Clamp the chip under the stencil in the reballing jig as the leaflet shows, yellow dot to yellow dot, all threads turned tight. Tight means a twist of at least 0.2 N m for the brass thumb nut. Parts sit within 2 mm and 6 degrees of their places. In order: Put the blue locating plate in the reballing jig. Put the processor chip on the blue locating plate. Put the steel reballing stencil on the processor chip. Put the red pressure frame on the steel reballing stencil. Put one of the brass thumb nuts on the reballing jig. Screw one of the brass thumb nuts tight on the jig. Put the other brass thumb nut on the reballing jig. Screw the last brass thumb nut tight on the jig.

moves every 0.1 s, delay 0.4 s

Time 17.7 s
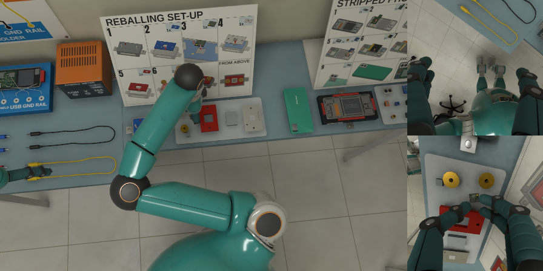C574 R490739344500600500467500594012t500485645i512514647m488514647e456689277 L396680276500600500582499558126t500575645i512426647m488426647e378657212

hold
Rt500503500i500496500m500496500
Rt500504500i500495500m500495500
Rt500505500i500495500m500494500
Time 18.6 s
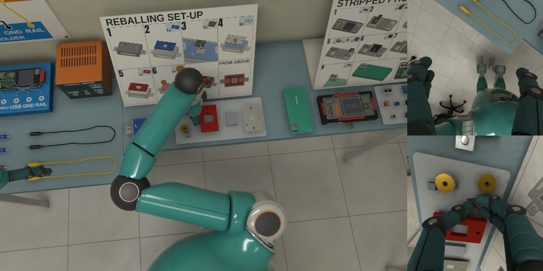C574 R490743344500600501467499595005t500489645i512509647m488512647e456692278 L396680276500600500582500558126t500575645i512426647m488426647e378657212

Rt500505497i500495497
Rm500496498
hold
R500500499
R500494499
R500486500500499500500e502489499
R499475500500493500500e504481499
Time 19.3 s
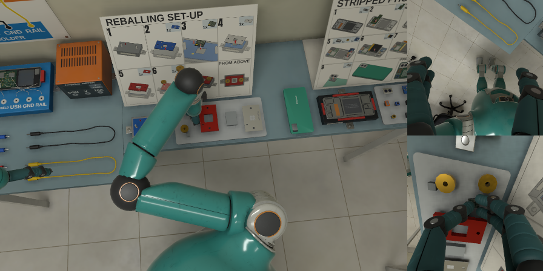C574 R490743344500600500467500595001t500490645i512508647m488509647e456692278 L396680276500600500582499558126t500575645i512426647m488426647e378657212

R496469498500484500500
R483471495500473500500
R470479492500464499500
R463488489500458499500e499494477
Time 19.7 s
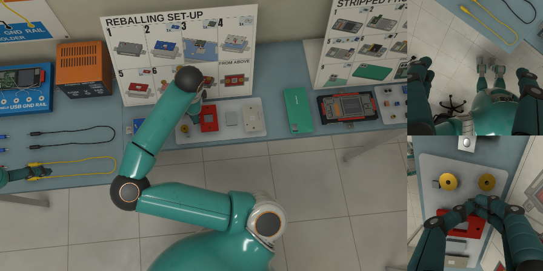C574 R490740344500600500466500594001t500490645i512508647m488508646e456691277 L396680276500600500582500558126t500575645i512426647m488426647e378657212

R461495488500455500500e499497478
R461499489500456500500e499500480
R461501489500458500500e501495483
R462504489500463501500e504486482
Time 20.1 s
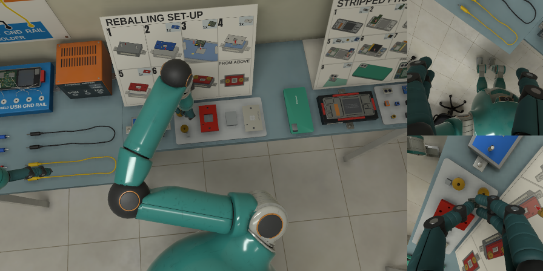C574 R481729341500600500429500571001t500490645i512508647m488508646e457684273 L396680276500600500582500558126t500575645i512426647m488426647e378657212

R466509490500471501500e505484485
R475515493500482500500e504489489
R484520496500492500500e502495495
R492519498e501498497
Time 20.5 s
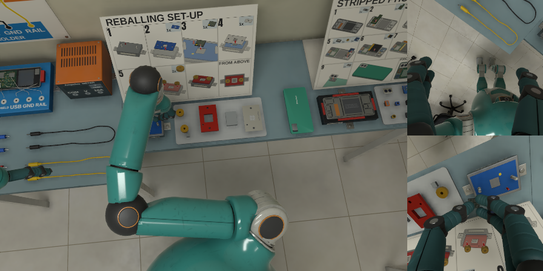C574 R465728336500600500401500514001t500490645i512508647m488508646e457683264 L396680276500600500582500558126t500575645i512426647m488426647e378657212

R497514499e501498498
R500507500e500500499
hold
hold
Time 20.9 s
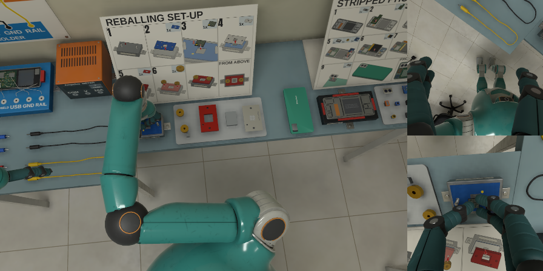C574 R455736334500600500400500491001t500490645i512508647m488508646e458678259 L396680276500600500582500558126t500575645i512426647m488426647e378657212

hold
R500501500500499500500
R500502501
R500502501
R500502500
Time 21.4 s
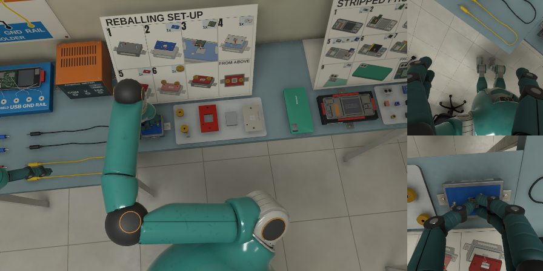C574 R455738334500600500400500491001t500490645i512508647m488508646e458678259 L396680276500600500582500558126t500575645i512426647m488426647e378657212

hold
R500501500
hold
hold
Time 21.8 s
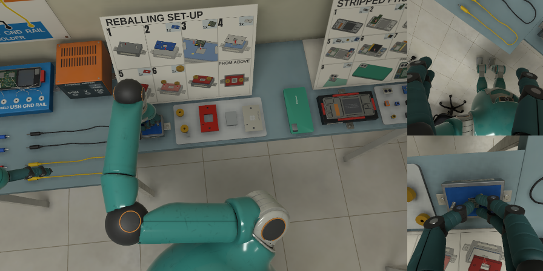C574 R455739334500600500400500490001t500490645i512508647m488508646e458679259 L396680276500600500582500558126t500575645i512426647m488426647e378657212

Rt500504498i500496498m500497498
Rt500500499i500500499m500500499
Rt500496500i500504500m500504500
Rt500495500i500506500m500506500
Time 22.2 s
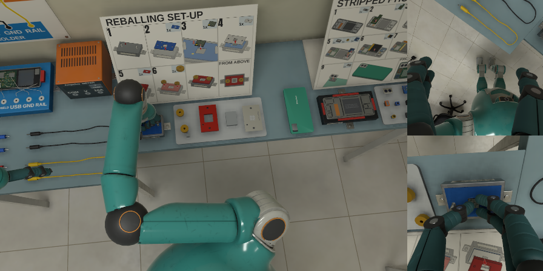C574 R455739334500600500400500490001t500490645i512508647m488508646e458679259 L396680276500600500582499558126t500575645i512426647m488426647e378657212

Rm500505501
hold
R500499500
R500498500
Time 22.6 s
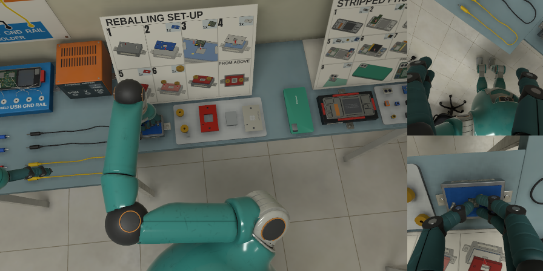C574 R455739334500600500400500490005t500488645i512510646m488510646e458679259 L396680276500600500582499558126t500575645i512426647m488426647e378657212

R500497500
hold
hold
hold
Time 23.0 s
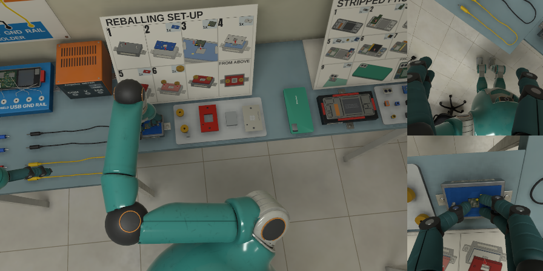C574 R455739334500600500400500490012t500485645i512514646m488514647e458679259 L396680276500600500582499558126t500575645i512426647m488426647e378657212

R500493500t500491500i500509500m500509500
R502485500500499500500t500484500i500516500m500516500e501498500
R511479501500494500500i500514500e501497500
R522479502500487500500t500492500e501497502
R534484503500476500500e501496504
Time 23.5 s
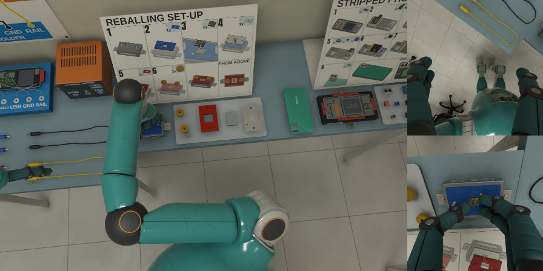C574 R455738334500600500400500490012t500485645i512514646m488514647e458678259 L396680276500600500582500558126t500575645i512426647m488426647e378657212

R543492504500465500500e501497507
R545496504500458499500e501496509
R543499504500455499500e500499512
R540500504501454499500e501498513
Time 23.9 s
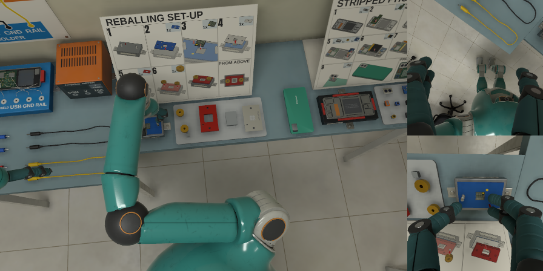C574 R459730334500600500402500481042t500470645i512528646m488528647e459677259 L396680276500600500582499558126t500575645i512426647m488426647e378657212

R538501503501454499500e501499514
R536500503501454499500e501501516
R535500503500454499500e500503518
R534500503500454499500e501504522
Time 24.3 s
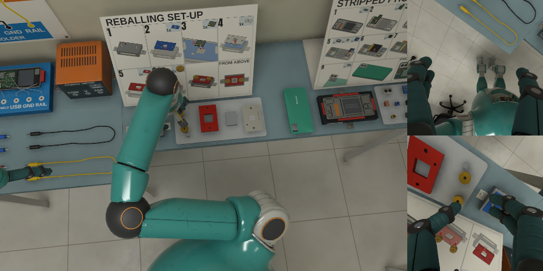C574 R478728336499600500428500431044t500469645i512529646m488530647e459676263 L396680276500600500582499558126t500575645i512426647m488426647e378657212

R535500503501454499500e502503522
R535501503501454499500e503502523
R535500503500454499500e505500525
R536500503500454499500e507499527
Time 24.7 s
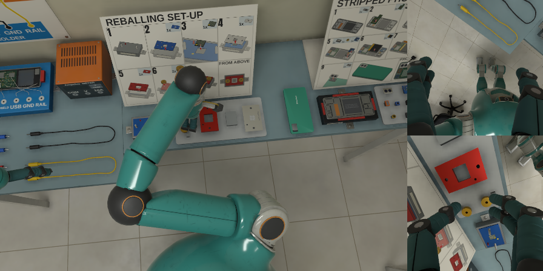C574 R493728337499600500487500401044t500469645i512530646m488530647e460676270 L396680276500600500582499558126t500575645i512426647m488426647e378657212

R537501503501454499500e509499528
R538500504501455499500e511497529
R540500504500456499500e516489529
R539502503500461499500e517491529
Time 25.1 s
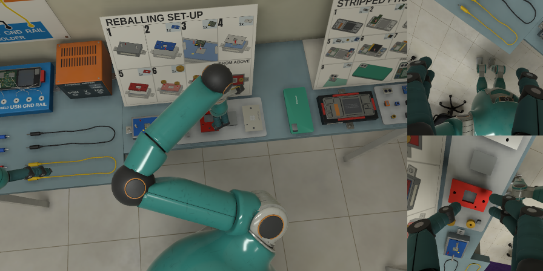C574 R508728338500600500552500415044t500469645i512530646m488530647e461676281 L396680276500600500582499558126t500575645i512426647m488426647e378657212

R536504503500467499500e516495527
R530507502500474499500e514496522
R522510502500480500500
R512512501501488500500
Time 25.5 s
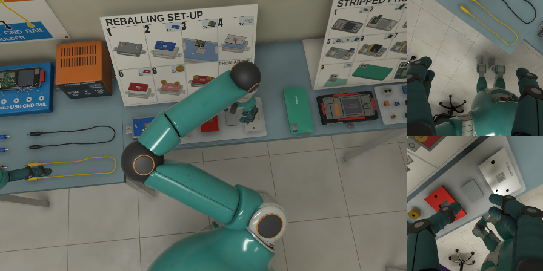C574 R525728340500600500594500465044t500469645i512530646m488530647e466674293 L396680276500600500582499558126t500575645i512426647m488426647e378657212

R505511501501495499500
R501507500500498499500
hold
hold
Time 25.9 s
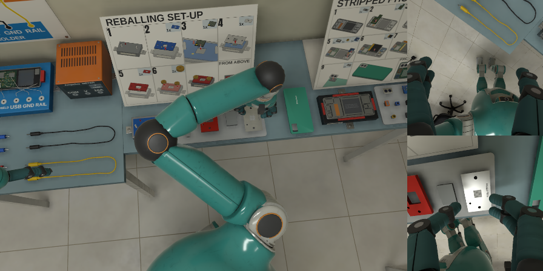C574 R538731340499600499600501504044t500469645i512530646m488530647e473671303 L396680276500600500582499558126t500575645i512426647m488426647e378657212

hold
R499506500
R499513500500501500500
R500516501
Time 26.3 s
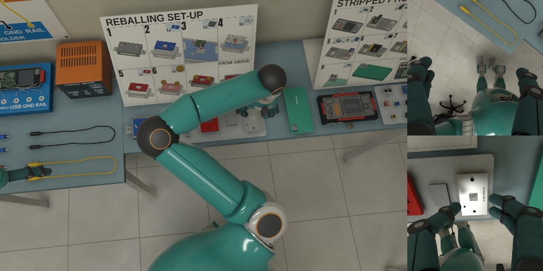C574 R539734341500600500600500510044t500469645i512530646m488530647e474672304 L396680276500600500582499558126t500575645i512426647m488426647e378657212

R500515501
R500511500
R500505499
R500502500
